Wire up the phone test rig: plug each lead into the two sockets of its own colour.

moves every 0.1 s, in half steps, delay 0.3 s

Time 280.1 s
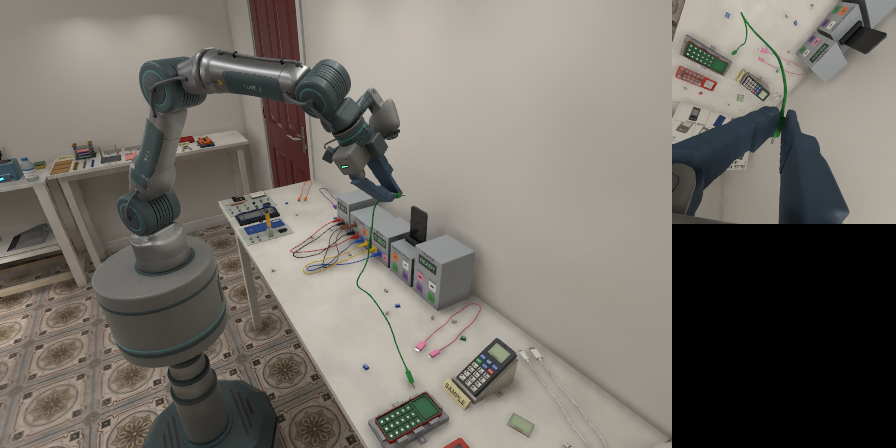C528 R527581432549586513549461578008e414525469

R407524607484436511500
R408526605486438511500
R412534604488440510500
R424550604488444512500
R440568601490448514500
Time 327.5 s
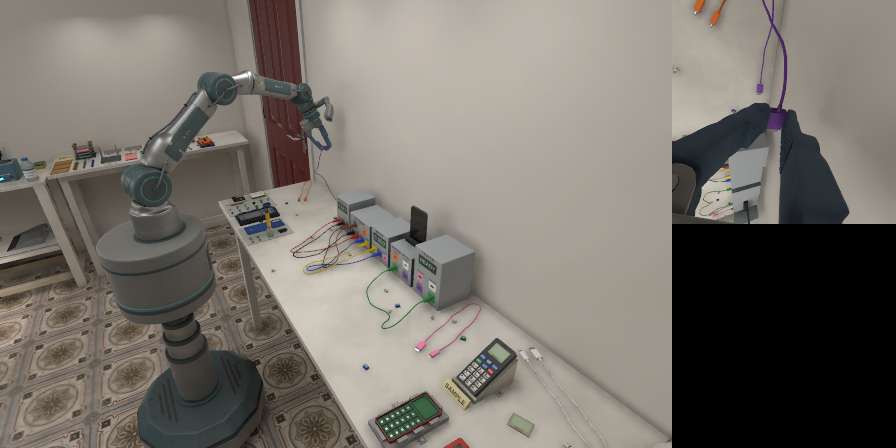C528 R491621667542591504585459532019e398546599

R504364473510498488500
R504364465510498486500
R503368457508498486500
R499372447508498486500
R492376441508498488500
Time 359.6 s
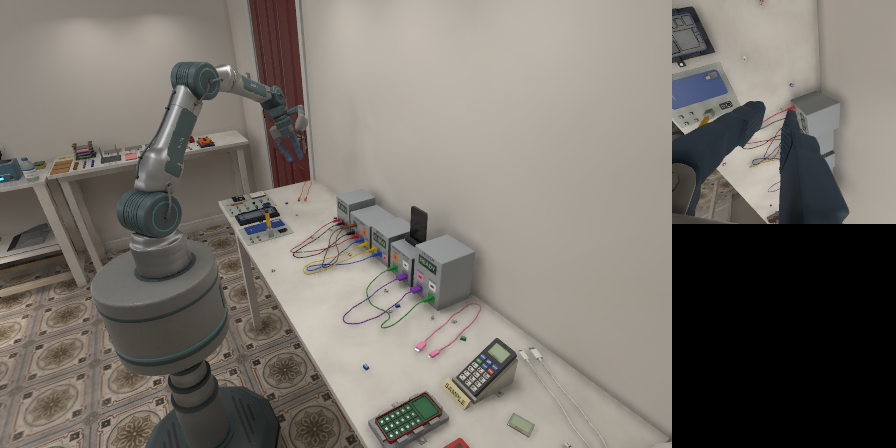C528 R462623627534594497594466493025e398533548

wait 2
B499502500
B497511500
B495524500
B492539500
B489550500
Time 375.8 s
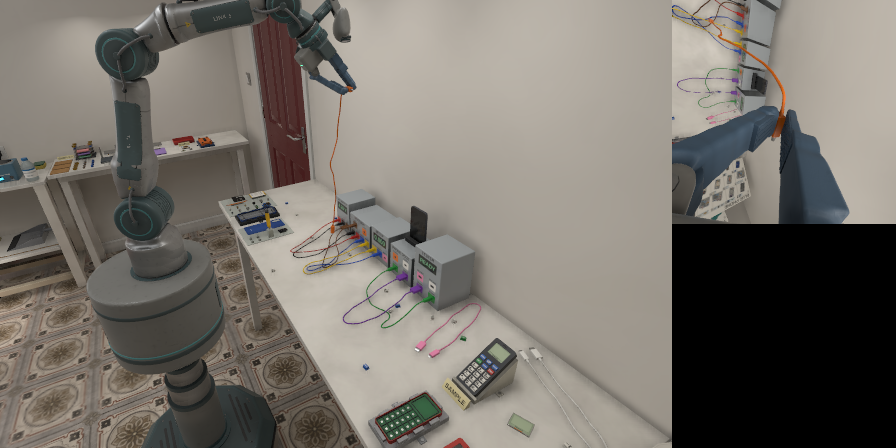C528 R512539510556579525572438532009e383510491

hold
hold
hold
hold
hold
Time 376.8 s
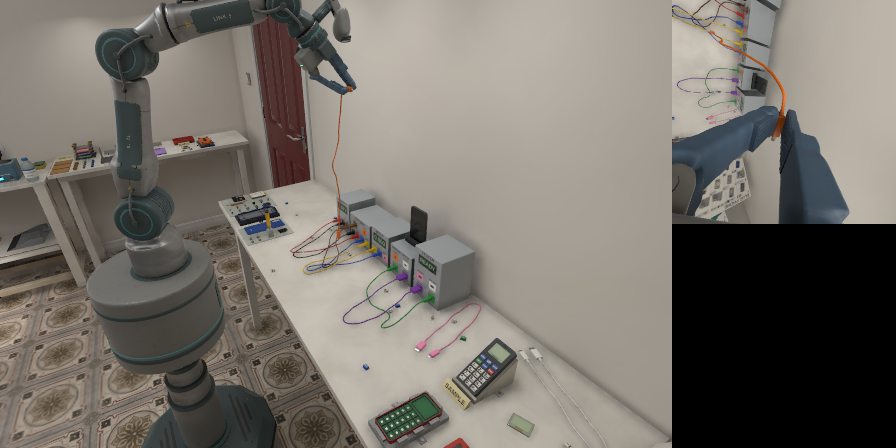C528 R512539510556579525572438532009e383510491

hold
hold
hold
hold
hold
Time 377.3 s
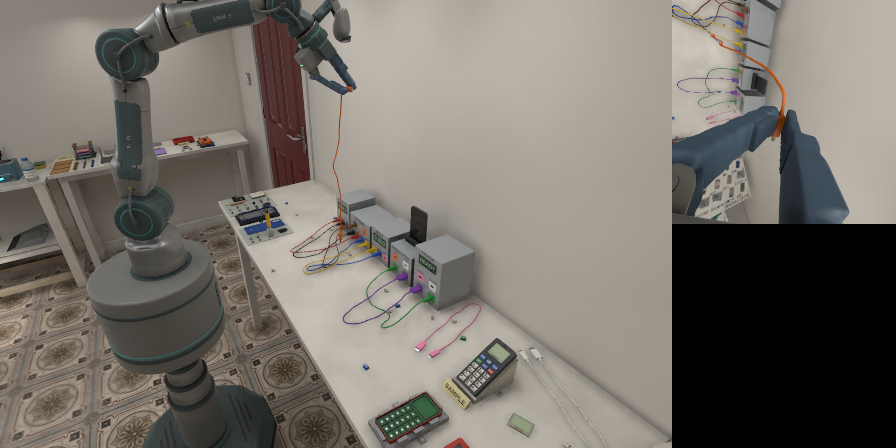C528 R512539510556579525572438532009e383510491

hold
hold
hold
hold
hold
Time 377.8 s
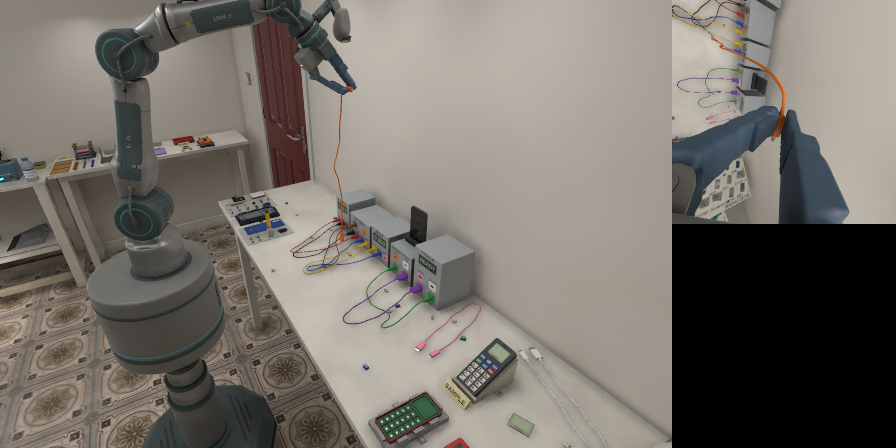C528 R512539510556579525572438532009e383510491

hold
hold
hold
hold
hold
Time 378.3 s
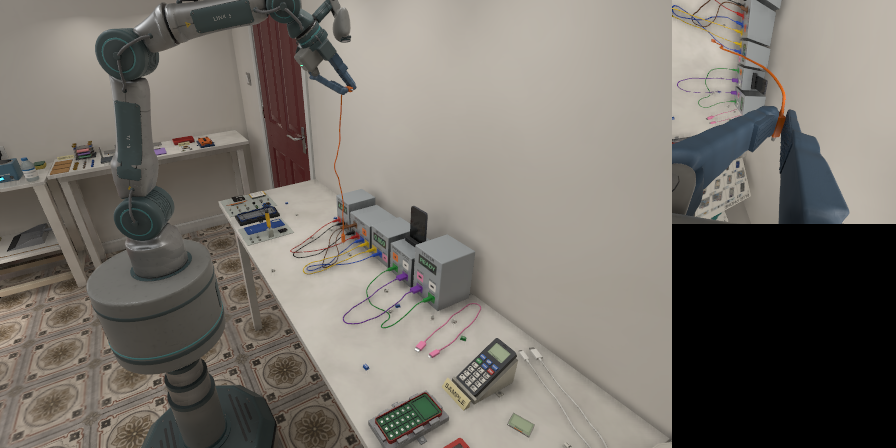C528 R512539510556579525572438532009e383510491

hold
hold
hold
hold
hold
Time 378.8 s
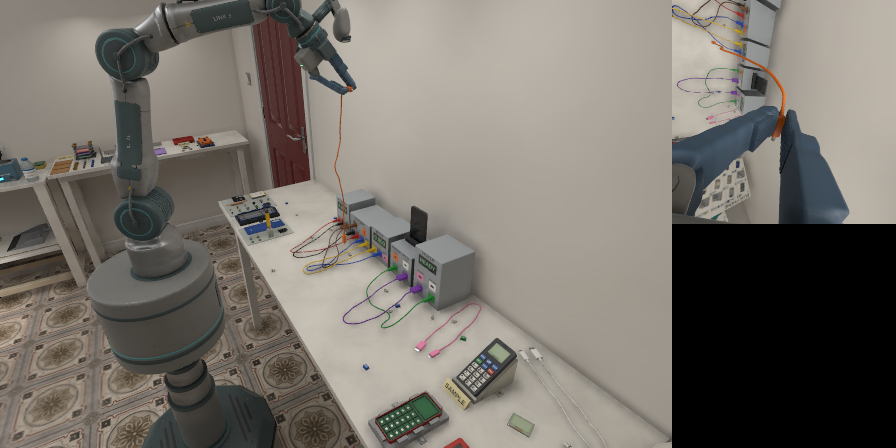C528 R512539510556579525572438532009e383510491

hold
hold
hold
hold
hold
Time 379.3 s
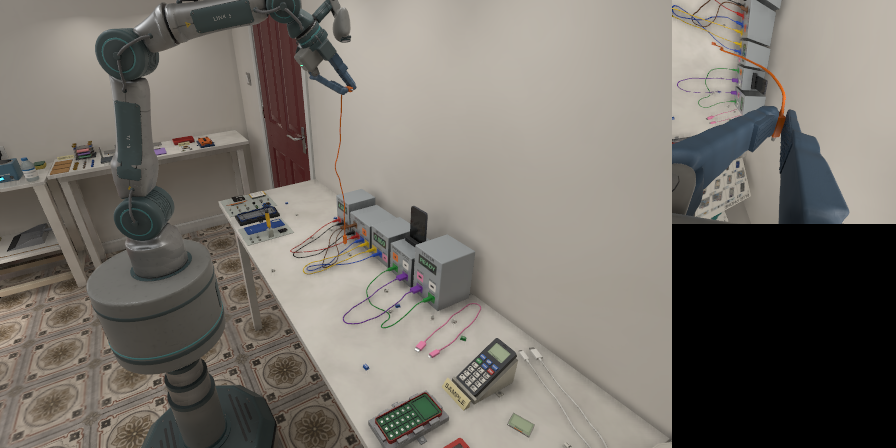C528 R512539510556579525572438532009e383510491

hold
hold
hold
hold
hold
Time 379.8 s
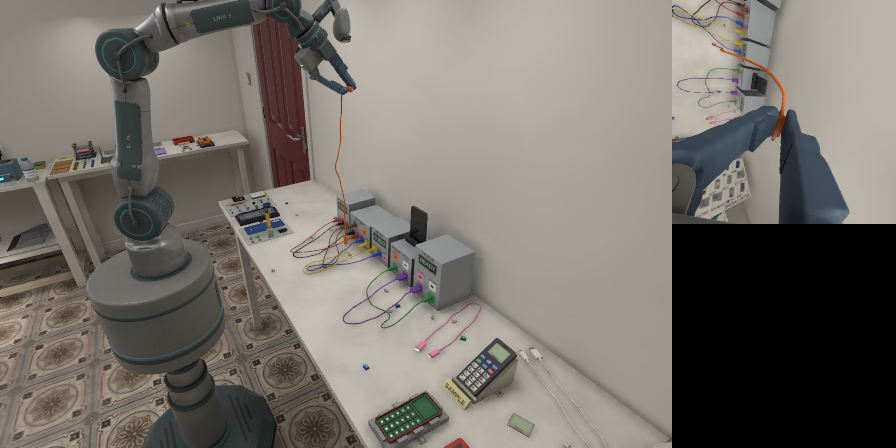C528 R512539510556579525572438532009e383510491

hold
hold
hold
R501526492499496504500
R503556481495490509500
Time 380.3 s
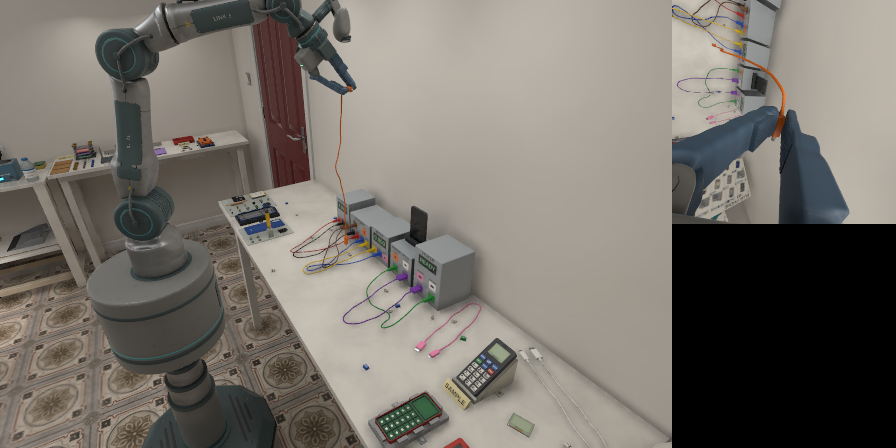C528 R512539510556579525572438532009e383510491

R505584473492484514500
R501594467491482516500
R490602467491476516500
R480598469490470514500
R469586473490464512500
R461574476490462512500
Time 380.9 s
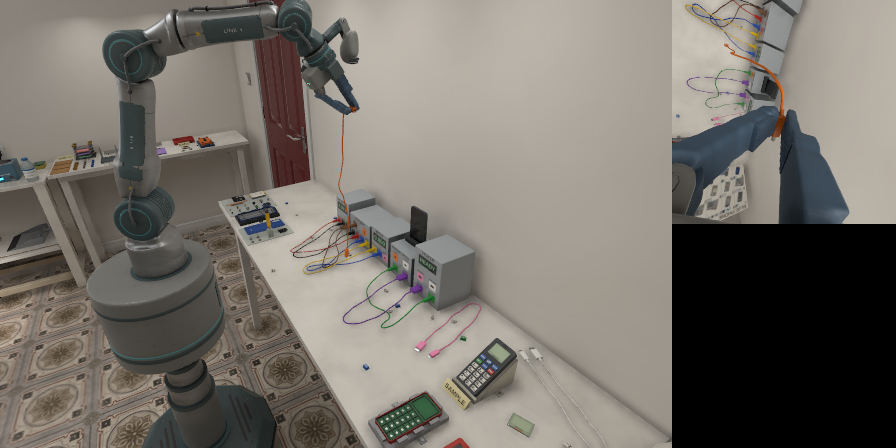C528 R513554505547584526573446541009e388511490

R456566479491462510500
R454562481491462508500
R453556484491462506500
R451554484491460506500
R453552484493460505500
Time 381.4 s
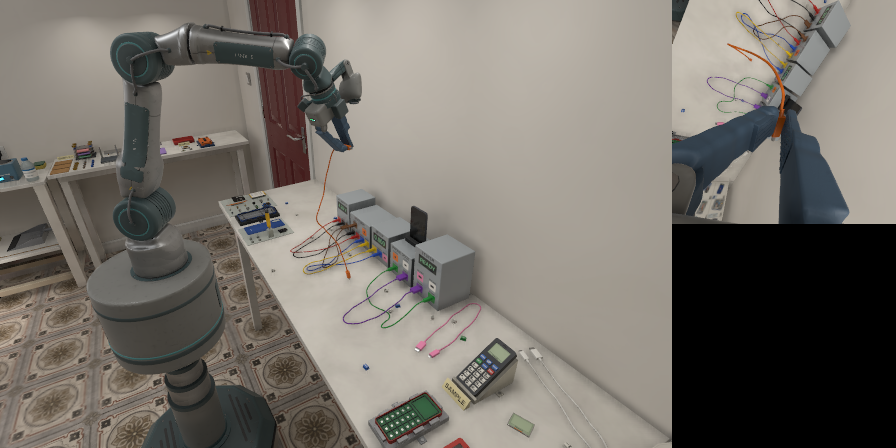C528 R506576498529590531562457566009e393512488

R453552484493460505500
R455552483492462503500
R455552483492462501500
R457552485492460501500
R457554485492460501500
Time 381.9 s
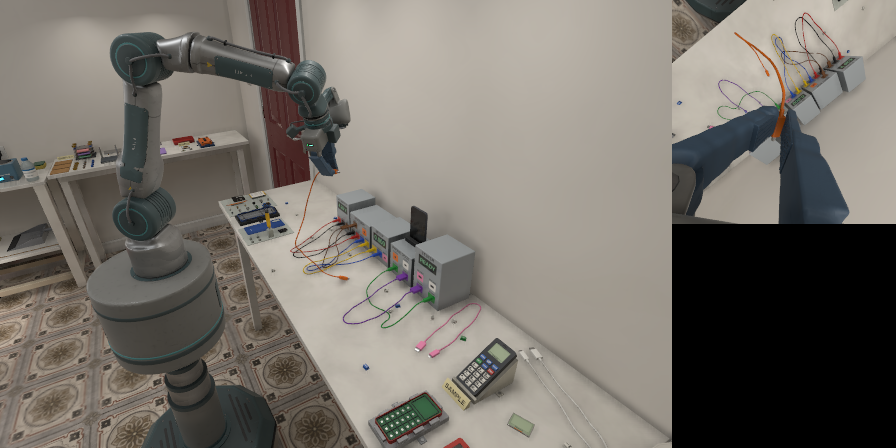C528 R495591494514594532537465586009e393512486

R461560484494460501500
R465564484494460501500
R475572482492460501500
R483580483492462499500
R493592483492462499500
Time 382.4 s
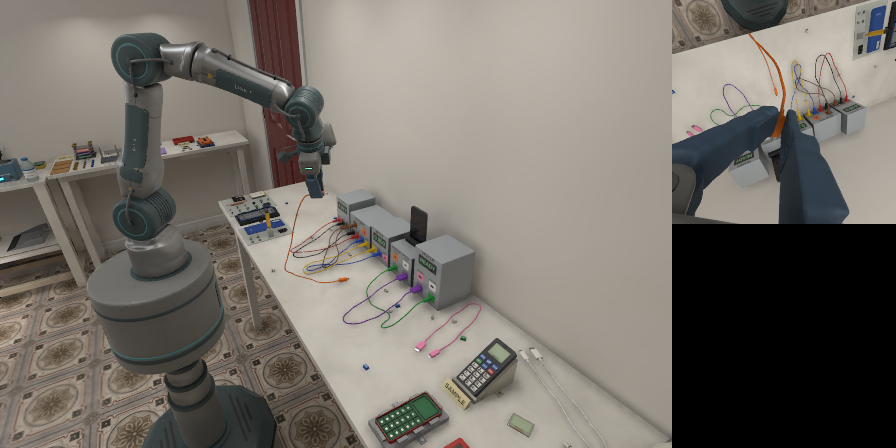C528 R485605490503595530506470595009e395513486

R504598485491462497500
R519604495491468497500
R534602506493474497500
R548596520493482497500
R558590529495488497500
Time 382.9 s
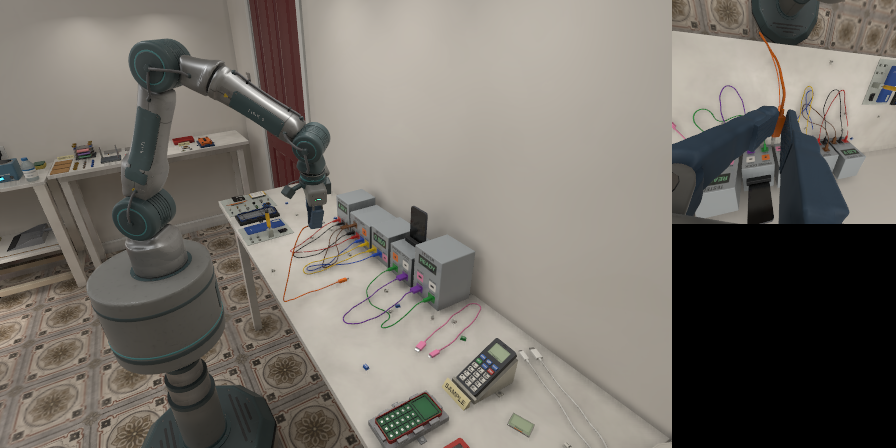C528 R482624486494597524477475594009e405517484

R563584538495494497500
R566578542497496496500
R571572545
R575568546499500496500
R579562549
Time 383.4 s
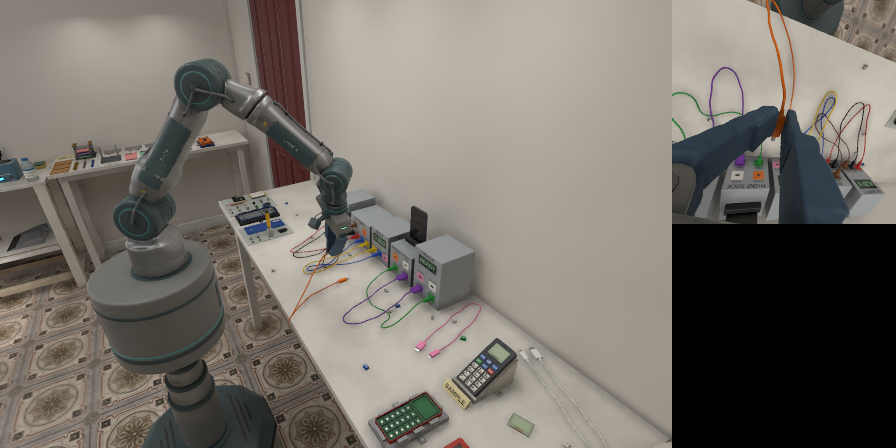C528 R495652490491598517459480589009e426529486

R578554552
R573544546
R566536540
R552526532
R541518526
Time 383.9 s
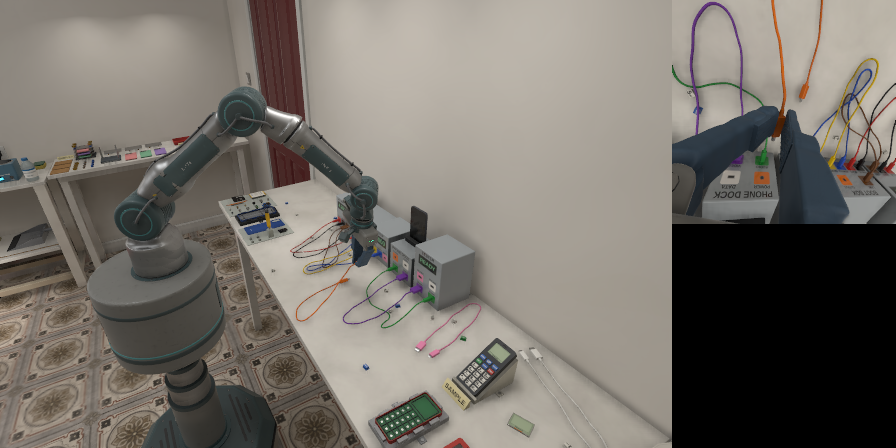C528 R514670502491598516457482589009e445547491

R523506516
hold
hold
hold
hold
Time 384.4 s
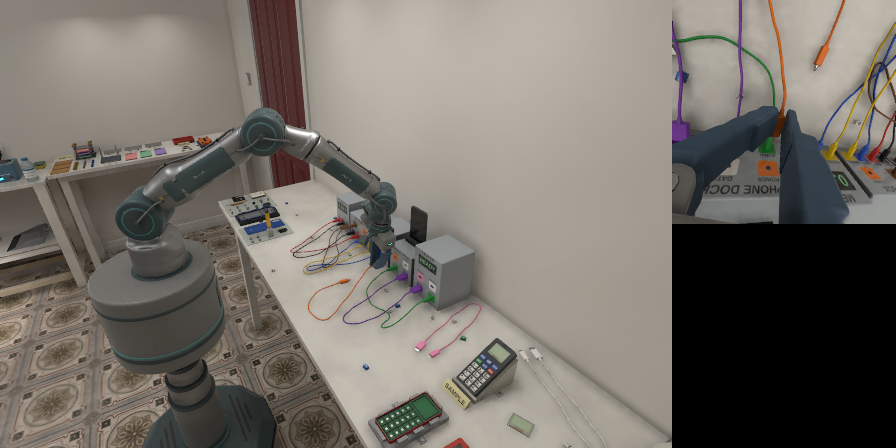C528 R527677509492598516458482589009e453559495

hold
R526498520
R551498536498498500500
R551500536
R528498520
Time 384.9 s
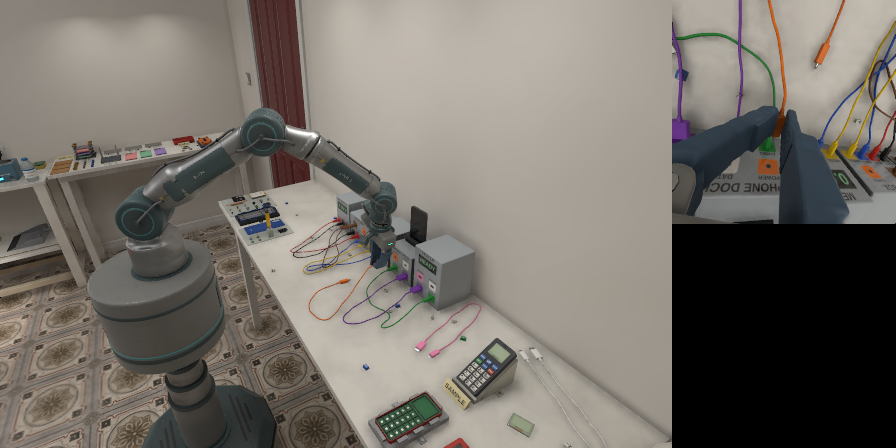C528 R527677509492598516458482589009e453559495

R509494507
R507494505502500498500
R509498507
R512500508
R509500507
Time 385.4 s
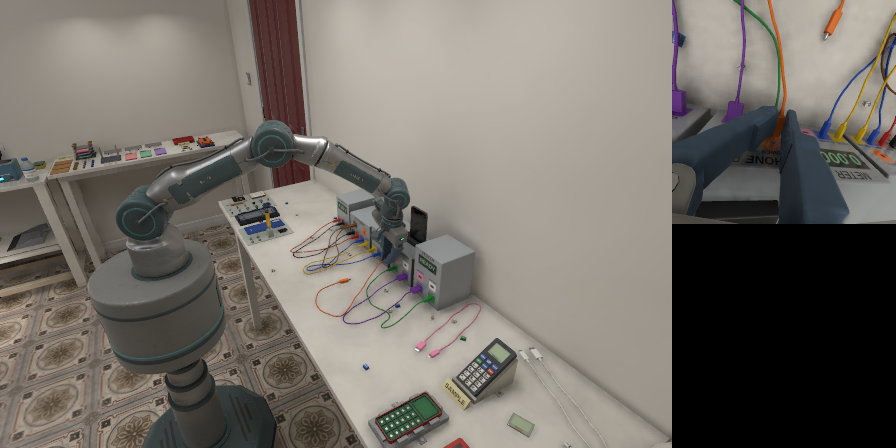C528 R536677515492599515457483589009e457568499

hold
hold
R501498504500500498510
R498498500500500498507
R496498501
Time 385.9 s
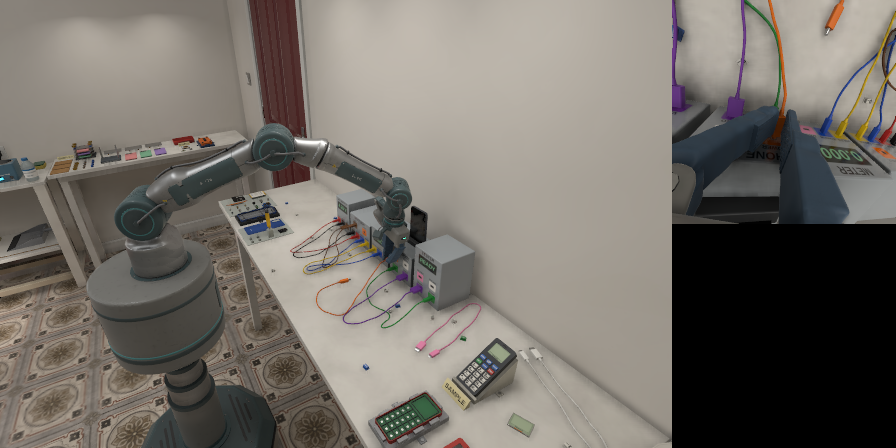C528 R538677516492598515457482589009e458571499

hold
R492494499
R487494498500500498500
R474498490493500493500
R464502482484500489500
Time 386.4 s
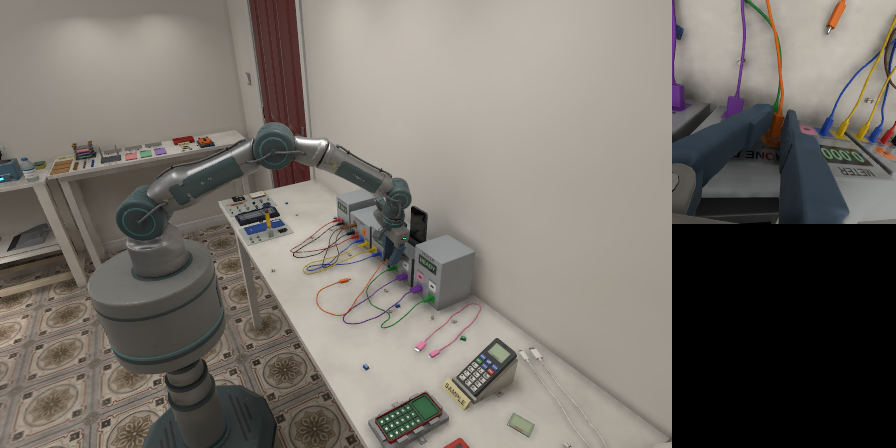C528 R538677516492599515457483589016e458570499

R470506481479500485500
R485510486481500485500
R497510494488500490500
R500502498
hold
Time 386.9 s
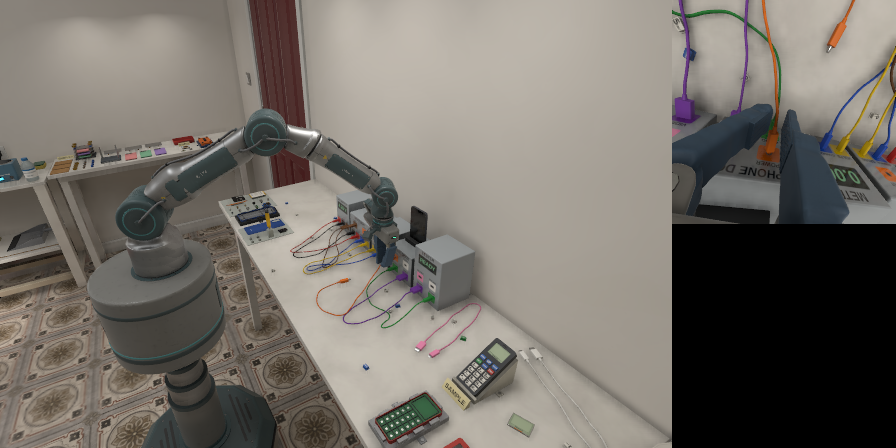C528 R532678513500600505456495590016e453561501

hold
hold
R498496500500502500492
R500496500
R507496503
R512496508
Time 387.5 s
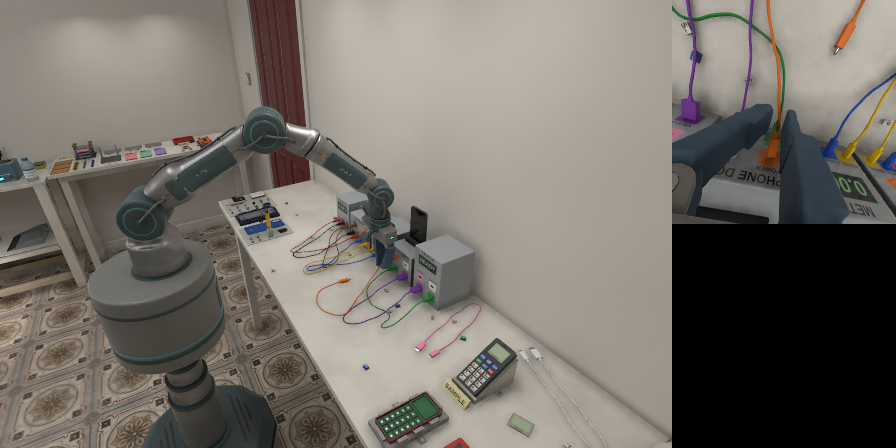C528 R532679512503600502456500590016e452559502

R518494513
R525492516
R532490519
R536490520
hold
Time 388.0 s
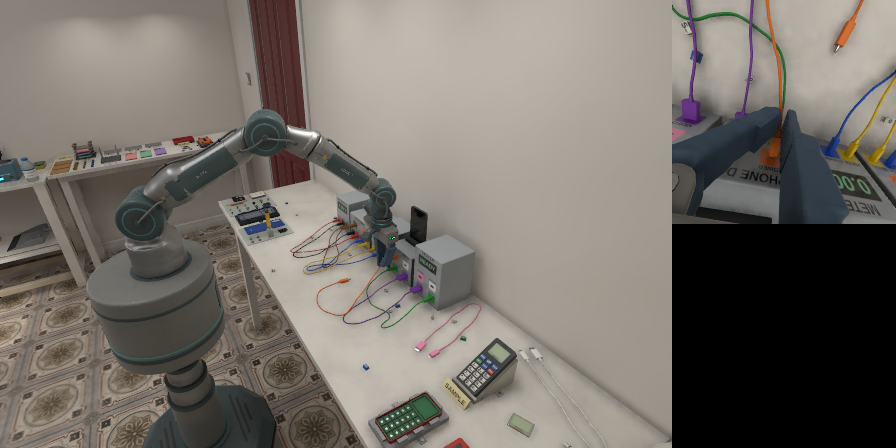C528 R533679512502600501457499590007e453561502

hold
hold
R514496508501500494518
R498496500
R492494499
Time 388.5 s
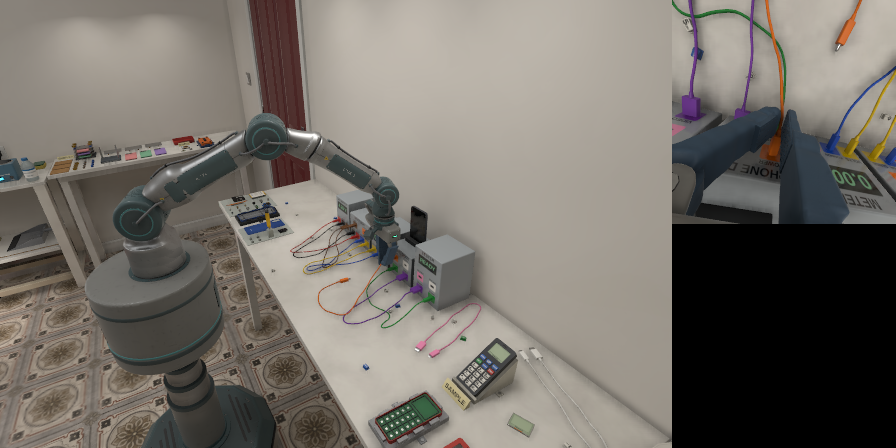C528 R534678513500600501457499590007e455564503

R488486500
R481466497
R472448493
R463440486502500502500
R451448486507502505500
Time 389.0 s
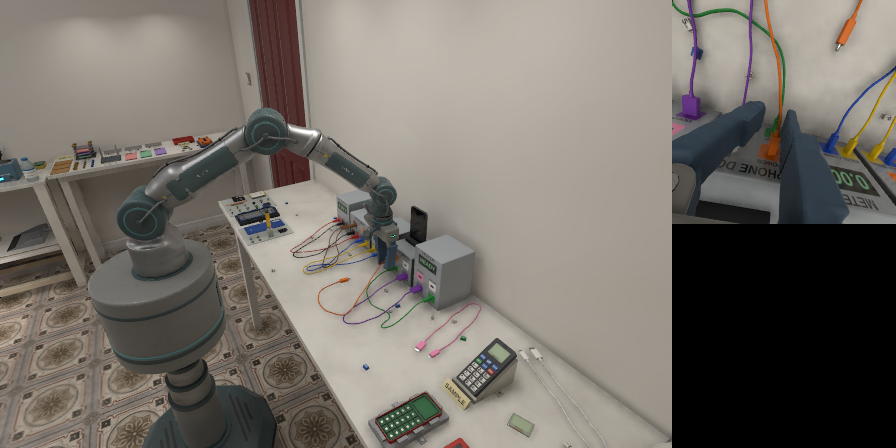C528 R534678513503600501457500590025e453560503

R427474486516504509500
R405504488522508512500
R391528490527510516500
R393538494527510516500
R411548499525508514500
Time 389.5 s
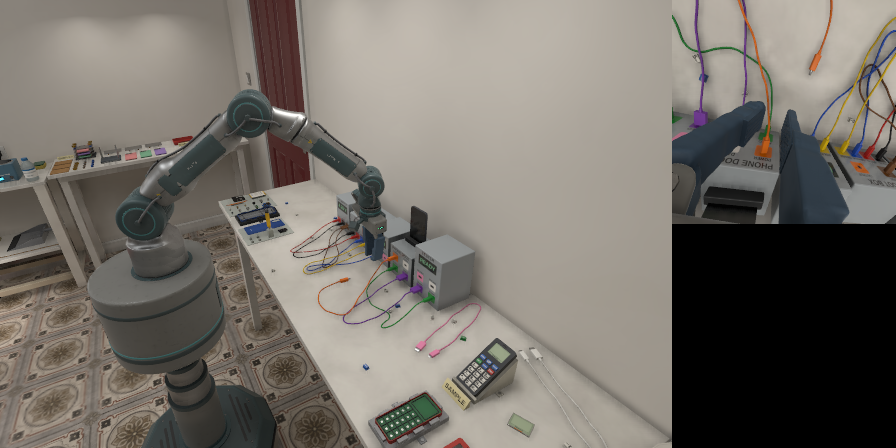C528 R521668510499600508459492591025e445548499

R434554503520506513500
R461554509514504510500
R479546510509502505500
R491526510
hold
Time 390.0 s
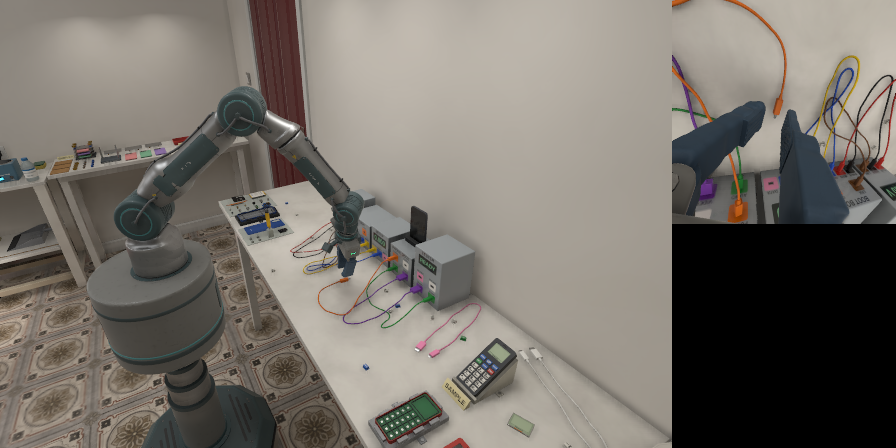C528 R499679509489595529468469589025e443545491

hold
hold
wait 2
R499514504500498500488
R500532510
R500538512
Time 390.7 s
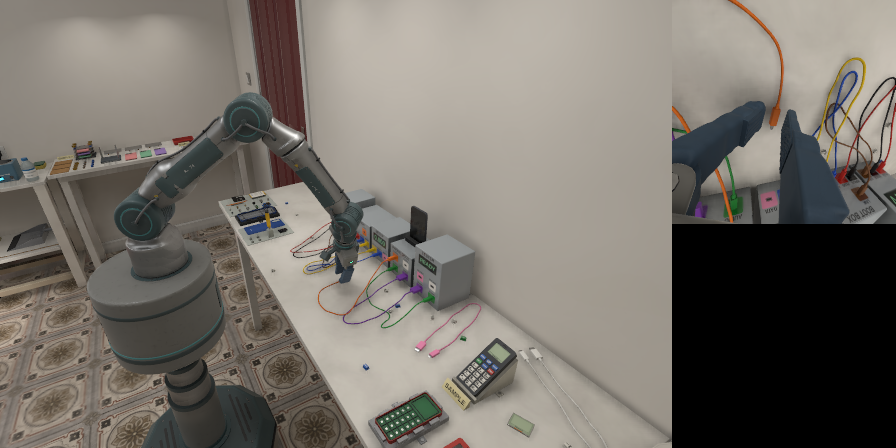C528 R498684510489594532468466589025e446549491

R500528510
R497518507
R497514505
R496512503
R498508500
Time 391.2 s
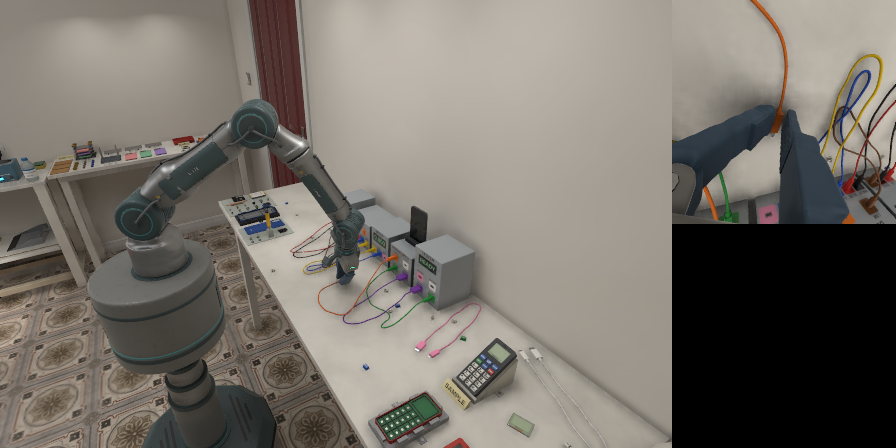C528 R499691512488594532467466588013e449553492

R498508500
hold
hold
R498510500500500500496
hold
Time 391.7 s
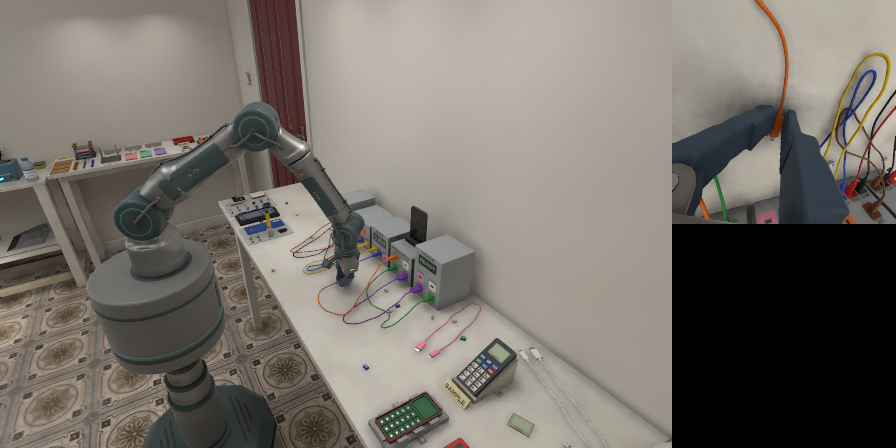C528 R498693513488594532468466588013e450555492

hold
R498510500498500498500
R498510500498500498497
hold
hold
hold
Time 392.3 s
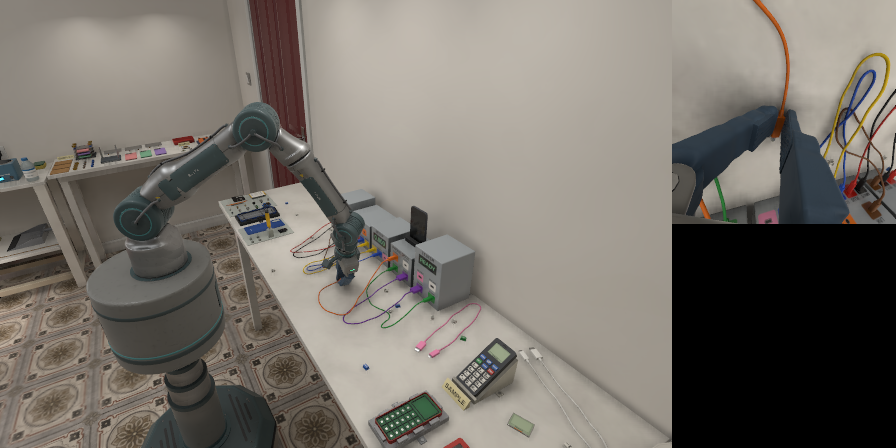C528 R498693513488594532468466588010e450555492

R498504500
R496494501
R496480501
R496464501
R496462501
hold
R498492500
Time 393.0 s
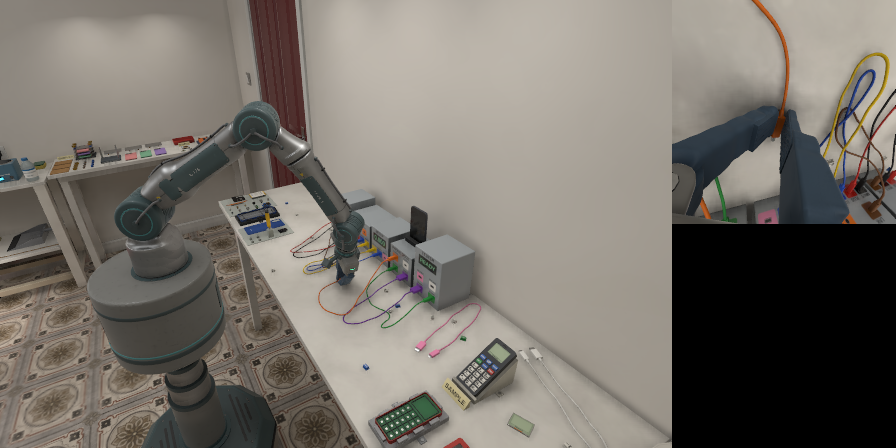C528 R499692513488594532468466588009e450554492

hold
hold
hold
hold
R491480520500498500495
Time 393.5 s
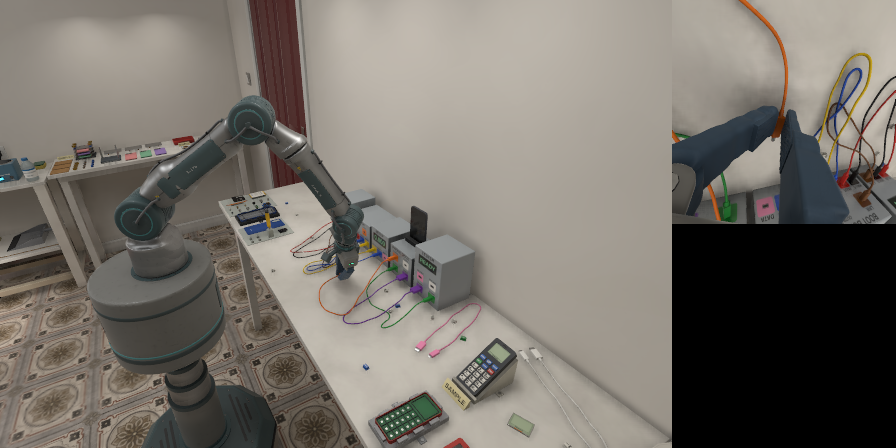C528 R498687513488594532467466588009e448551492

R482460540
R476438561498496498500
R472432572498494500500
R474430586498492500500
R476436595500492500500
R486448608500494500500
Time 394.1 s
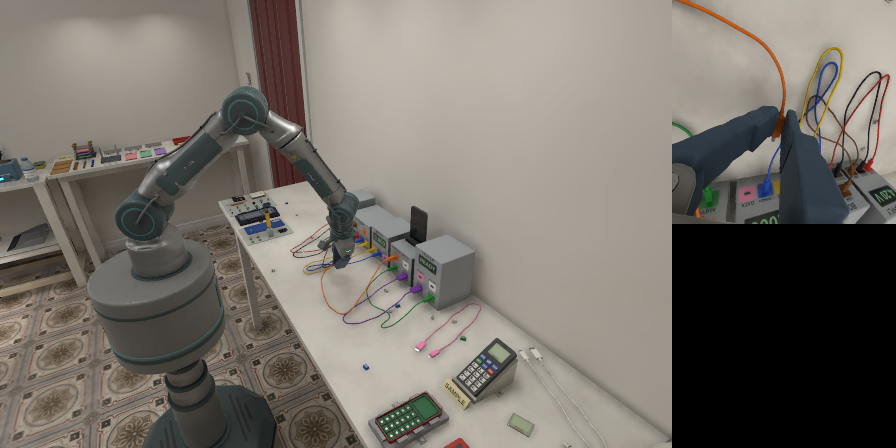C528 R495679521488595530466467588009e443545496

R501468613500494500500
R529498601500494500500
R554522580500494500500
R566536554
R565536534
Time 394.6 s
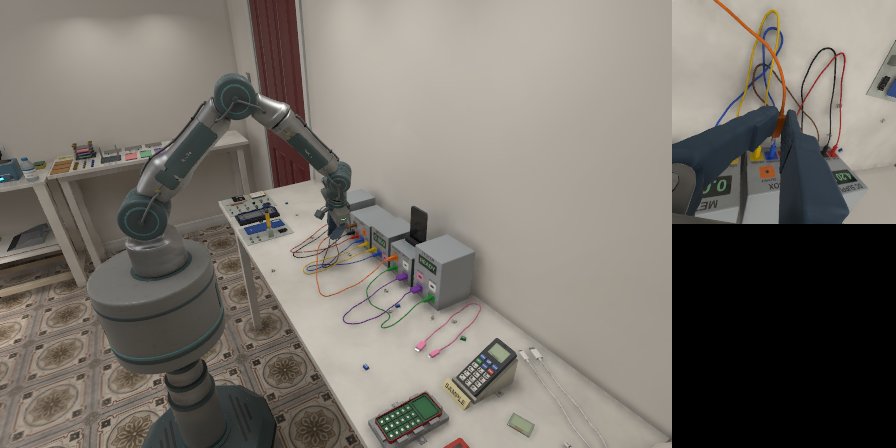C528 R493667547486595528460469586009e435539509

R552530520
R539522514
R521512507
hold
hold
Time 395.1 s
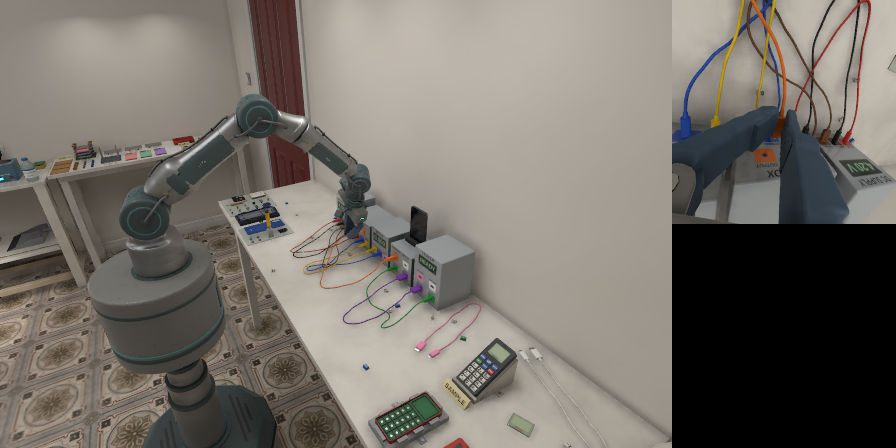C528 R508675558485595528459469585009e445553517

R496498501500500498500
hold
R498498500
hold
R504496501
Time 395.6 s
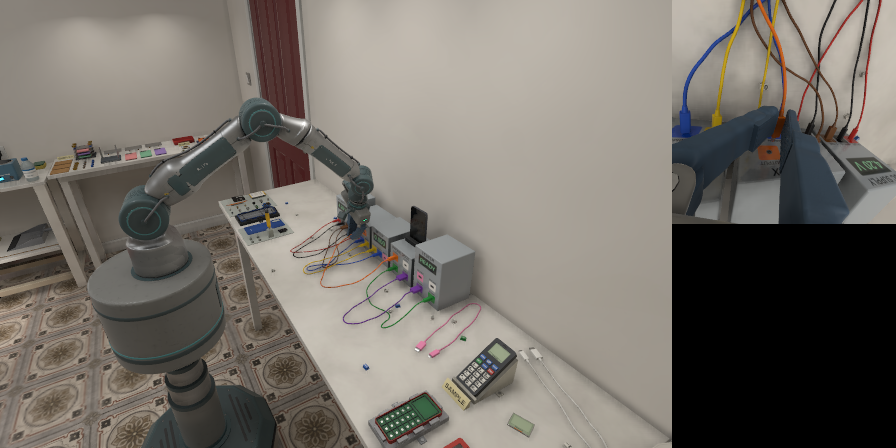C528 R510676558486595528458469585009e447556517

R514498508
R520498513
R518500511
R516498509
R514498508
R511498506
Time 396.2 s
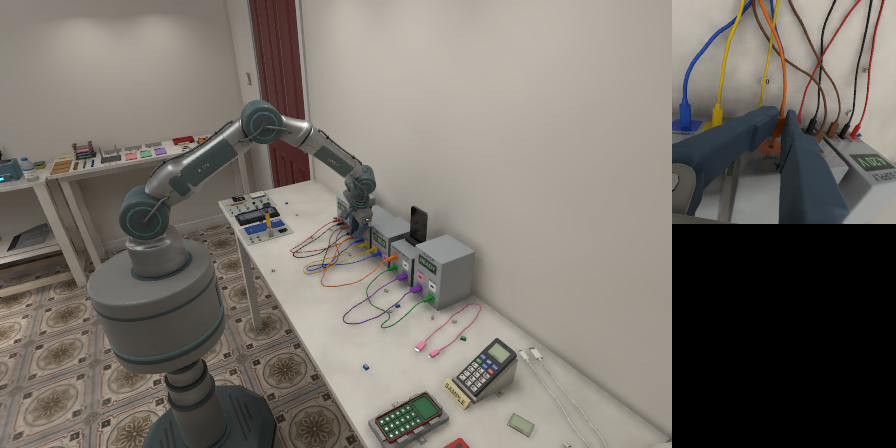C528 R512676559486595528458469586009e448558518

R507498505
hold
hold
hold
R500498502500500498510
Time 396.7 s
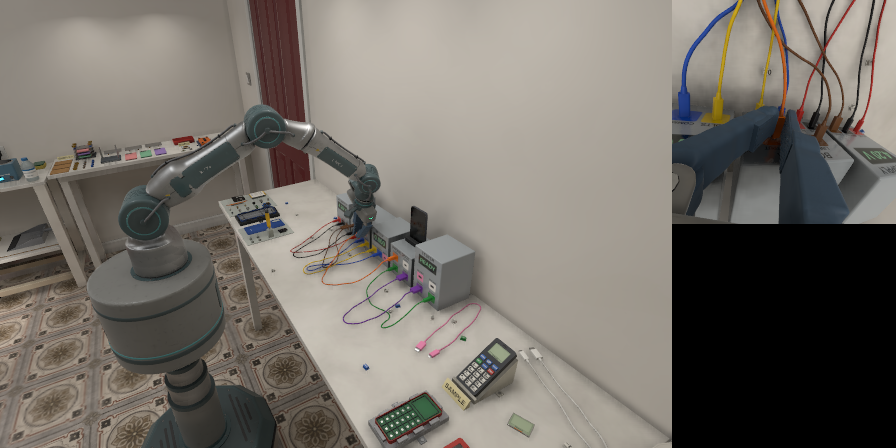C528 R515677561486595527459469586009e450561519

R498498500500500498507
hold
R496498499
R493496497
R487496496498500498500
R476498488486500490500
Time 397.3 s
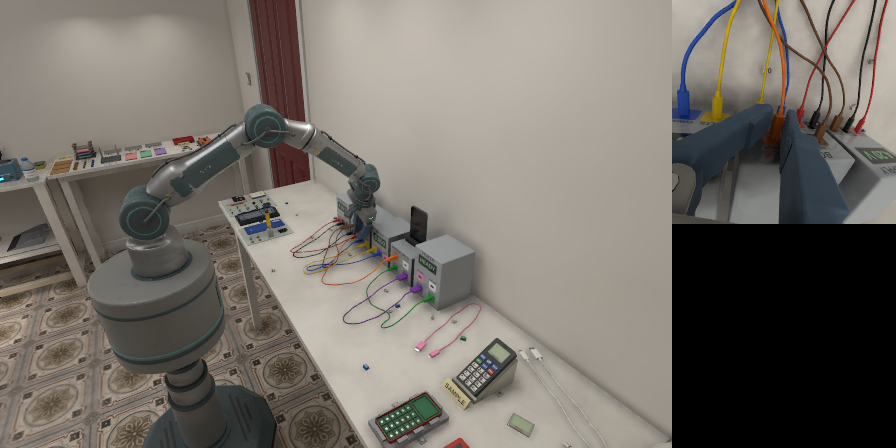C528 R516677561487595527458470586016e449561519

R466502479473502482500
R472508480463502476500
R486512488464500478500
R497510496475500486500
R502502498489500494500
